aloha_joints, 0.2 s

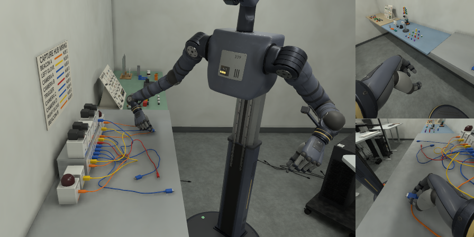R joints -26 43 26 50 95 -97 -89, 114 -505 22, -40 46 -79, 75 66 0, 2, tips 16 32 124, 16 58 125, 6 40 64, -10 38 59, -20 38 54. L joints -50 16 50 137 71 -62 10, 265 370 241, 19 -49 -85, -93 -36 0, 17, tips 15 -24 124, 15 -69 126, 6 -43 74, -9 -40 66, -21 -39 60. Torso joints 908. Base. Camera 1180 630 776, -69 -60 -40, -67 74 5
[-0.866, 0.279, 0.876, 2.390, 1.245, -1.089, 0.179, 0.17, 0.015, -0.024, 0.124, 0.015, -0.069, 0.126, 0.006, -0.043, 0.074, -0.009, -0.040, 0.066, -0.021, -0.039, 0.060, -0.460, 0.742, 0.458, 0.877, 1.653, -1.696, -1.554, 0.02, 0.016, 0.032, 0.124, 0.016, 0.058, 0.125, 0.006, 0.040, 0.064, -0.010, 0.038, 0.059, -0.020, 0.038, 0.054, 0.908, 0.000, 0.000, 0.000]

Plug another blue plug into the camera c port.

[-0.866, 0.279, 0.876, 2.389, 1.246, -1.088, 0.178, 0.18, 0.015, -0.024, 0.124, 0.015, -0.069, 0.126, 0.006, -0.043, 0.074, -0.009, -0.040, 0.066, -0.021, -0.039, 0.059, -0.544, 0.737, 0.524, 1.028, 1.683, -1.691, -1.427, 0.00, 0.020, 0.071, 0.103, 0.024, 0.022, 0.102, 0.005, 0.040, 0.064, -0.010, 0.038, 0.059, -0.019, 0.038, 0.054, 0.908, 0.000, 0.000, 0.000]
